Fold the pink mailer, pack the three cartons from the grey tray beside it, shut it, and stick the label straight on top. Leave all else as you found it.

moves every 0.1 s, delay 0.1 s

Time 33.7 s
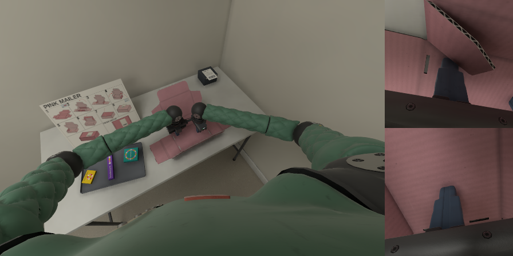C558 R510718380500600500452500588000e621638327 L476716373500600500587500550000e377642296

L481489464503500495500
L477490467506500490500
L476492468508500486500
L480492469509500485500e458493452
L483493468509500485500
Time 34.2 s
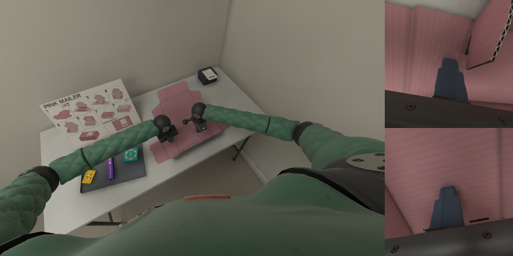C558 R510718381500600500452500587000e621638327 L466711356515598509585482549000e356640274

L485493468508500485500
L492493468508500485500
L498494468509500485500
L507496466509500485500
L515498464509500485500
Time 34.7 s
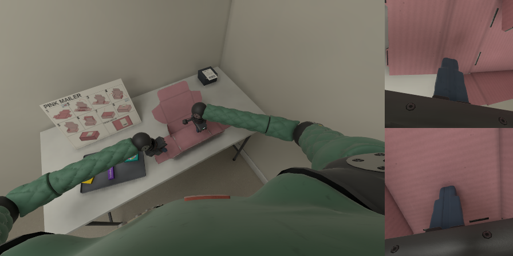C558 R510718381500600500452500588000e622638327 L462708340541588524576453544000e342637248

L520499460509501485500e493501461
L520499461508500486500e495500465
L514499473505500491500e498500478
L505499489e500501492
hold
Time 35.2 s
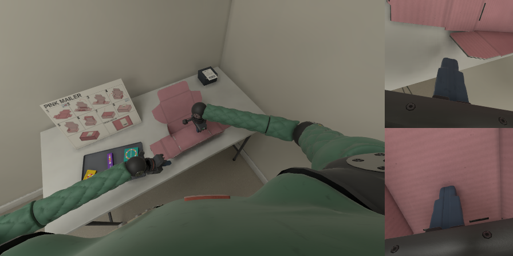C558 R510718382500600500452500587000e621638328 L470708324558574534564433537000e339637233

hold
L501499500
hold
L502499500
L502500500
hold
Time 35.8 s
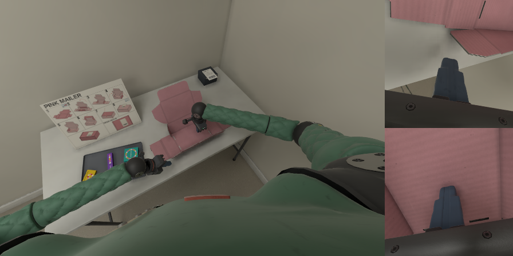C558 R510717381501600500452500588000e621638328 L470708324558574534564433537000e340638233

hold
hold
L513506505
L522511511
L514509519
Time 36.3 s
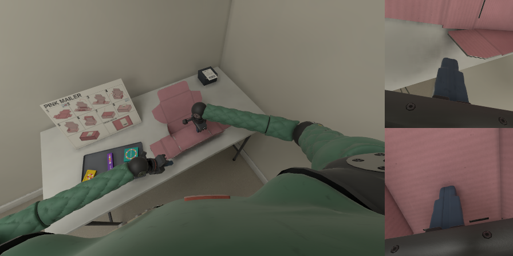C558 R510717382501600500452500587000e622638328 L475710326558574534564433537000e344642235

L498504526499500501500
L491501528496500506500
L493500525494500511500e508499536
L499501521492500514500
L505502516491500515500
